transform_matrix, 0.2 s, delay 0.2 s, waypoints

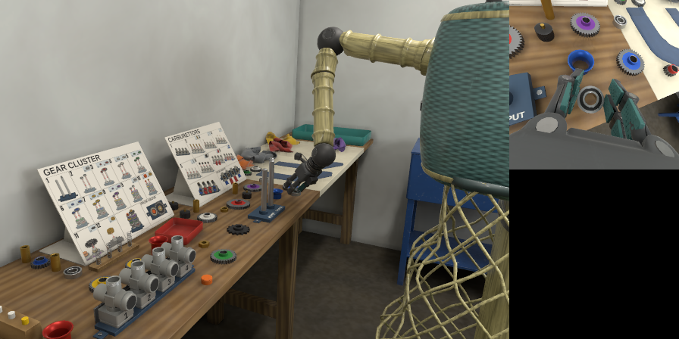R 647 -150 65, 58 -38 -72, -55 -84 0, 46. Base. Camera 150 1388 601, 39 -88 -28, -91 -41 2
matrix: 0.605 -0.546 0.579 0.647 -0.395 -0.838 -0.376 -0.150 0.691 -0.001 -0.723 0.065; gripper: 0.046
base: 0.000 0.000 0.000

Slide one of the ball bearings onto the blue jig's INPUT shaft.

matrix: 0.609 -0.549 0.572 0.657 -0.400 -0.836 -0.376 -0.124 0.685 0.000 -0.729 0.155; gripper: 0.036
base: 0.000 0.000 -0.001
